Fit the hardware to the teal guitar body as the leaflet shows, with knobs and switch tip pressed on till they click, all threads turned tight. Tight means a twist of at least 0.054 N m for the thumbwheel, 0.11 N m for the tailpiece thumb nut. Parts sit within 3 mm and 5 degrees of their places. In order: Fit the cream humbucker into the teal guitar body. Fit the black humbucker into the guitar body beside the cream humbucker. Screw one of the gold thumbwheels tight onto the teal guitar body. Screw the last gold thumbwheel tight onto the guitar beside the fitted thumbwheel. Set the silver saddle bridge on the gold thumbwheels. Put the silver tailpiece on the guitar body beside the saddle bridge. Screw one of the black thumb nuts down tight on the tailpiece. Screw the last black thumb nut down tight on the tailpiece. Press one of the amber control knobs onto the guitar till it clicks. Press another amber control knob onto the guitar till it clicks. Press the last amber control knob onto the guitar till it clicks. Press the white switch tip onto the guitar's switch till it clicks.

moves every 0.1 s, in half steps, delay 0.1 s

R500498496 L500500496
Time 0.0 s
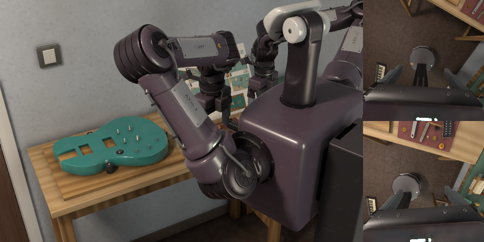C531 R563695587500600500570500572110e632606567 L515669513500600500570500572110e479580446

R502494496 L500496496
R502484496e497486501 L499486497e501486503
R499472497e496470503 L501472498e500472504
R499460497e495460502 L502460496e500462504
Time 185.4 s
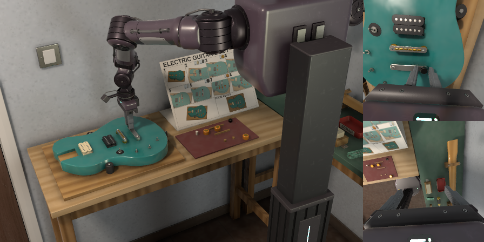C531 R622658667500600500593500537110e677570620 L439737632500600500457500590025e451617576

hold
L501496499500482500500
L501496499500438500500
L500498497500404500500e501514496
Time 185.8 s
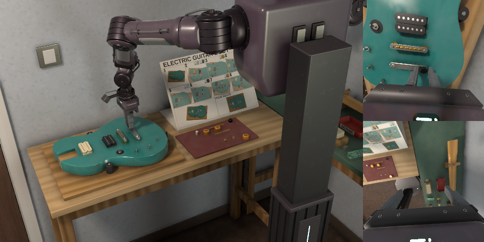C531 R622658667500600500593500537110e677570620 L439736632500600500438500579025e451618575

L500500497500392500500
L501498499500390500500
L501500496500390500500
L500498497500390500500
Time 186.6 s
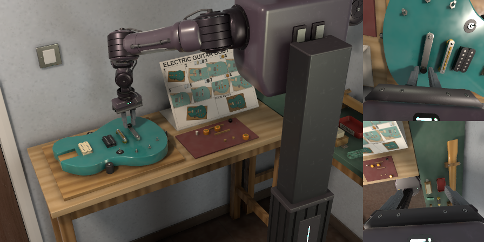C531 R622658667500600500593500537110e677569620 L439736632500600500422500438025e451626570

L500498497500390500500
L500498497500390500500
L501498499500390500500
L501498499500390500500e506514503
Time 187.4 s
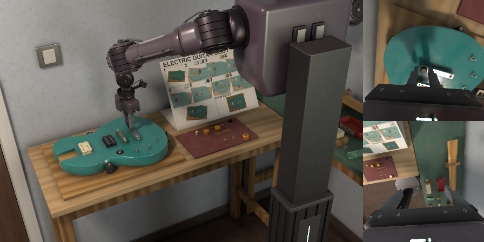C531 R622658667500600500593500537110e677570620 L439736632500600500578500438025e452635566

L501498499501390499500
L501498499501390499500
L501498496500390500500
L503498497500390500500e507512504
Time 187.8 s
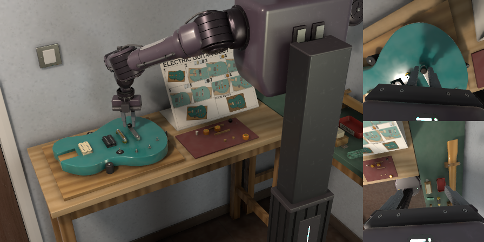C531 R622658667500600500593500537110e677570620 L439736632500600500600500506025e453638565

L501498499500390500500
L501498499500390500500
L501500496500390500500
L500498497500408500475
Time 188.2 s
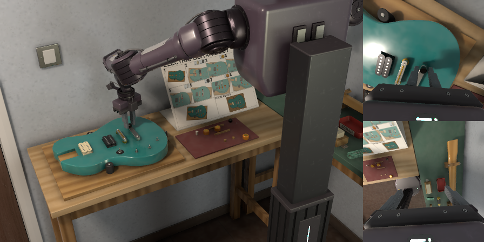C531 R622658667500600500593500537110e677570620 L439736632500600500562500579025e455641564

L501498499500450500500
L501498499
hold
hold
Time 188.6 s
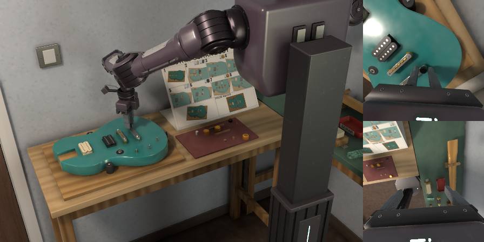C531 R622658667500600500593500537110e677570620 L439736632500600500533500594018e456643564

hold
L501498499500518500500
L501498499500560500500
L501498499500596500500
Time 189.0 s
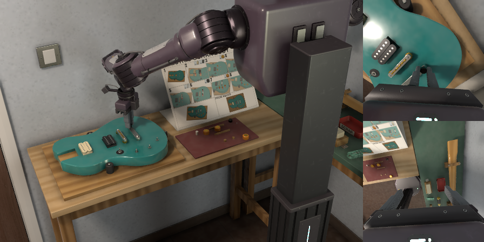C531 R622658667500600500593500537110e677570620 L439736632500600500544500590017e456643564

L501498499500608500500
L501498499500610500500e494480511
L501498499500610500500
L501498499500610500500
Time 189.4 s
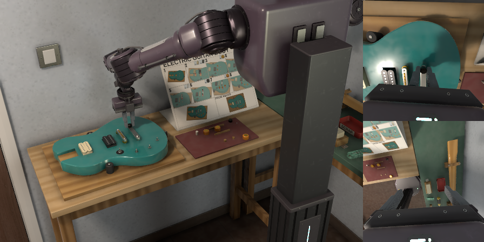C531 R622658667500600500593500537110e677569620 L439736632500600500598500519017e454638565

L501498499500610500500
L501498499500610500500
L501498499500610500500
L501498499500610500500
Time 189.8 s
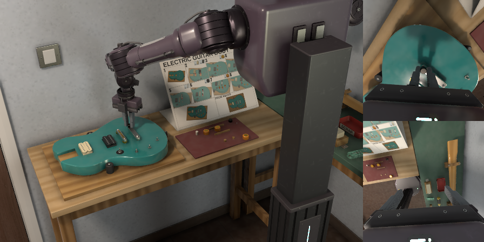C531 R622658667500600500593500537110e677569620 L439736632500600500579500439017e453635566

L501498499500612500500e498482516
L501498499500612500500
L501498499500610500500
L501498499500610500500
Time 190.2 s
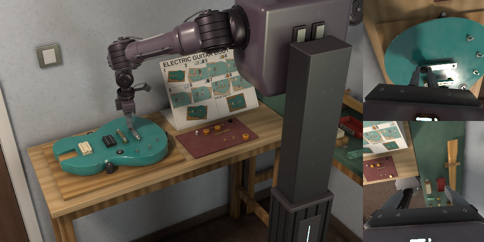C531 R622658667500600500593500537110e677569620 L439736632500600500507500400017e452631568

L501498499500610500500
L501498499500610500500e501480516
L501498499500610500500
L501498499501610501500
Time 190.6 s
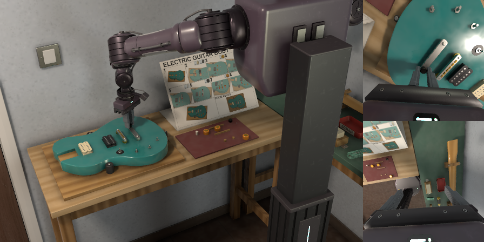C531 R622658667500600500593500537110e677569620 L439736632500600500430500429017e451627570

L501498499501610501500
L501498499500610500500
L503498497500612500500
L503498497500612500500e504478521
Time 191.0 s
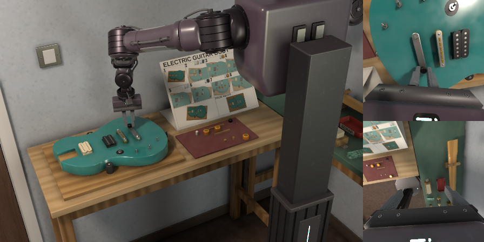C531 R622658667500600500593500537110e677569620 L439736632500600500400500505018e451623572

L501498496500612500500
L503498497500610500500
L501498499500612500500
L503498497500594500500
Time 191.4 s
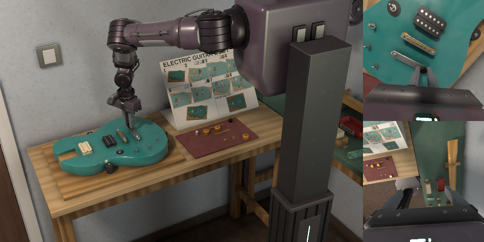C531 R622658667500600500593500537110e677569620 L439737632500600500437500578018e452618576

L500498497500550500500
L500498497500516500500
hold
hold
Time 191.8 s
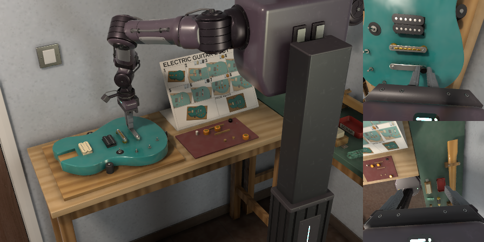C531 R622658667500600500593500537110e677569620 L439737632500600500456500590017e452617576

L500498497500500500511
hold
hold
hold
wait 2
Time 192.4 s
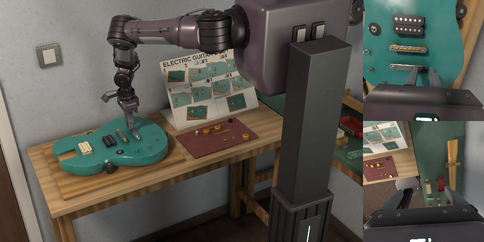C531 R622658667500600500593500537110e677569620 L439736632500600500456500590028e452617576

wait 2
L501484499
L506470500501496501500
L528468506501468501500
L555476511500434500503
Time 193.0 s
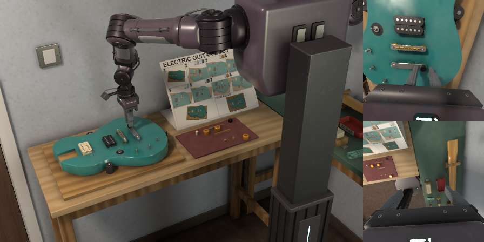C531 R622658667500600500593500537110e677569620 L440733633500600500452499588028e450615574

L578488519499410499500
L592500525499396499500
L596506527500390500500
L596508527500388500500e524532530
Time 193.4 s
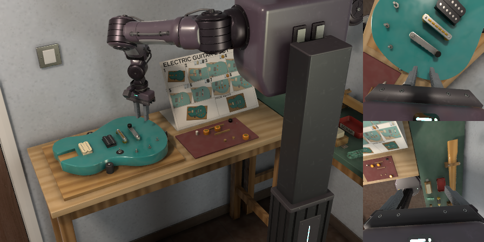C531 R622658667500600500593500537110e677569620 L458731638500600500406500535031e452620577

L597508525500388500500e528532534
L596508527500388500500
L596512527500388500500
L594512525500388500500
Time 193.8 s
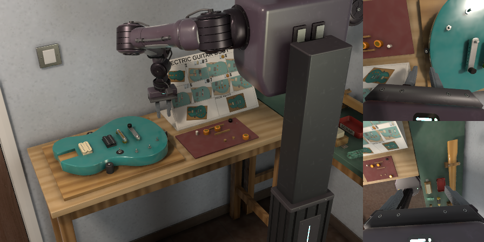C531 R622658667500600500593500537110e677570620 L479733644500600500412500453031e459628584

L594512525500388500500
L594514525500388500500
L594516525500390500500
L593516527501390501500
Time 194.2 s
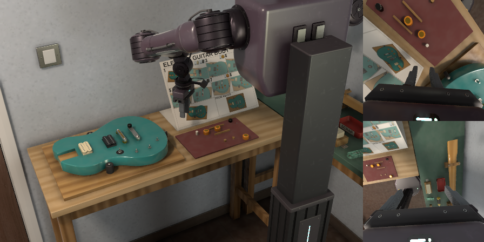C531 R622658667500600500593500537110e677570620 L500736650500600500478500403031e471639591

L593516527501388501500
L593516524501388499500
L593518524501388499500
L590518527500388500500
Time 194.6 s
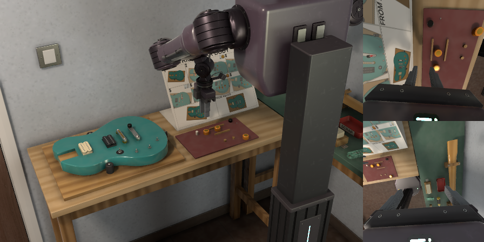C531 R622658667500600500593500537110e677570620 L521740657500600500558500419031e487648597

L585520524500388500500
L576520521503390500500e585514518
L562518515503390500500e572510511
L545516512501394499500
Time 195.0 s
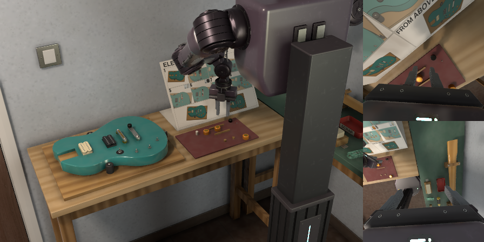C531 R622658667500600500593500537110e677569620 L538745662500600500598500480031e502651600

L527514505501416499500
L511508500500446500500
L503504497500474500500
hold
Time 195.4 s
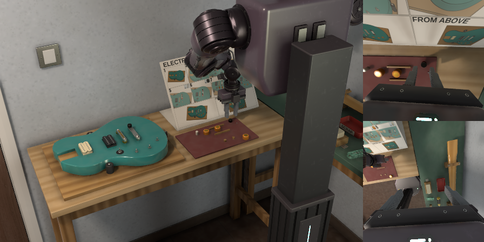C531 R622658667500600500593500537110e677569620 L545748664500600500590500544031e511654600

hold
hold
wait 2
L497496497
L496496496
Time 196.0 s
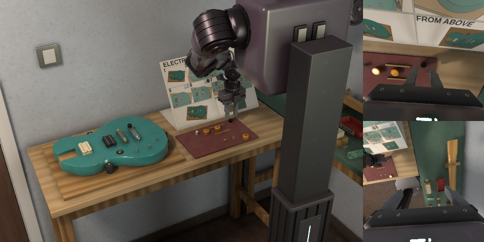C531 R622658667500600500593500537110e677569620 L545748664500600500589500545031e511654600

hold
hold
hold
L499502501
L497510506
